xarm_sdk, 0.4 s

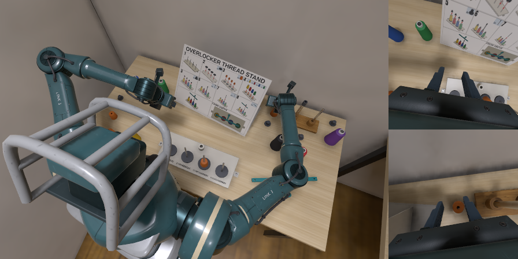R 699 -268 67, 49 8 -87, 17 -99 1, 47. L 409 142 217, 40 0 -92, 0 -100 0, 43. Base. Camera 41 -216 963, 37 24 -90, 46 -88 -5
right.set_servo_cartesian([698.7, -268.2, 66.7, 179.6, -29.5, 10.1])
right.set_gripper_position(364)
left.set_servo_cartesian([408.8, 142.4, 216.7, 179.9, -23.7, 0.3])
left.set_gripper_position(330)
base.move(0.0, 0.0, 0.0)

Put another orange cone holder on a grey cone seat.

right.set_servo_cartesian([687.4, -275.8, 53.1, 179.6, -29.5, 10.1])
left.set_servo_cartesian([408.8, 142.2, 216.7, 179.9, -23.7, 0.3])
base.move(-0.1, 0.0, 0.0)
